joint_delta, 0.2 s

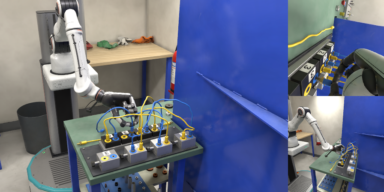R joints 0 43 107 -48 -60 -28, 763 168 115, 88 14 -46, -15 99 0, 0, tips 28 56 155, 30 75 158, 9 64 89, -14 62 79, -31 60 72. Torso joints 590. Base. Camera 1834 -303 787, -82 40 -41, 43 90 2

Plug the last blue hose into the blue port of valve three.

R501508499505496494500t498513493i500487492m500500500r500500499l501500500 B500500500
